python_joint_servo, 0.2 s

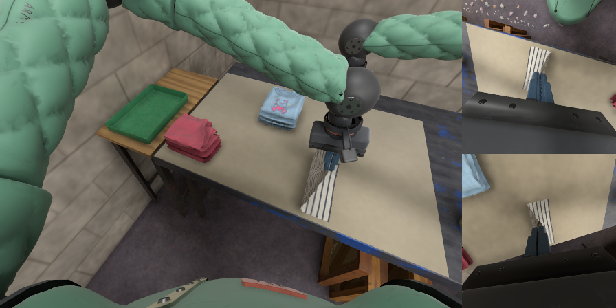R joints 116 59 -123 119 94 -85 -100, 655 -358 1094, -8 -17 -98, -41 -89 19, 1. L joints 105 3 -103 120 97 -62 89, 434 -258 1095, -8 -17 -98, 41 89 -19, 2. Torso joints 769. Base. Head 0 52. Camera 139 -7 1521, 61 0 -79, 0 -100 0
right.servo_j([2.024, 1.032, -2.149, 2.073, 1.643, -1.490, -1.743])
right.gripper.move(0.001)
left.servo_j([1.831, 0.055, -1.794, 2.087, 1.694, -1.076, 1.556])
left.gripper.move(0.002)
torso.move(0.769)
base.move(0.000, 0.000, 0.000)
head.move(-0.001, 0.899)

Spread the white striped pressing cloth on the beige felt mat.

right.servo_j([1.986, 0.963, -2.157, 2.046, 1.636, -1.481, -1.709])
right.gripper.move(0.000)
left.servo_j([1.792, 0.112, -1.823, 2.115, 1.649, -1.034, 1.534])
left.gripper.move(0.000)
